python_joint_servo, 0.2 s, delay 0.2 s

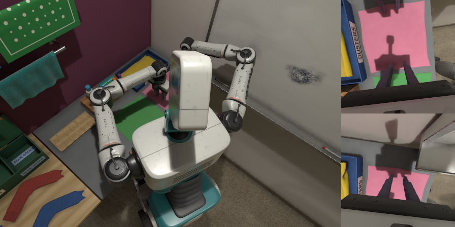R joints 117 46 -125 89 -72 75 -78, 511 -303 794, 1 -1 -100, -92 -40 -1, 36. L joints 92 -4 -89 78 -90 85 16, 433 -122 795, 5 -11 -99, -91 -41 0, 36. Torso joints 206. Base. Camera -209 239 1799, 44 -30 -85, -46 -89 8
right.servo_j([2.034, 0.802, -2.188, 1.561, -1.261, 1.311, -1.364])
right.gripper.move(0.036)
left.servo_j([1.614, -0.070, -1.555, 1.358, -1.567, 1.478, 0.279])
left.gripper.move(0.036)
torso.move(0.206)
base.move(0.000, 0.000, 0.000)

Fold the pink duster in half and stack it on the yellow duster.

right.servo_j([1.975, 0.842, -2.135, 1.591, -1.321, 1.318, -1.342])
left.servo_j([1.588, -0.073, -1.572, 1.376, -1.582, 1.456, 0.300])
torso.move(0.207)
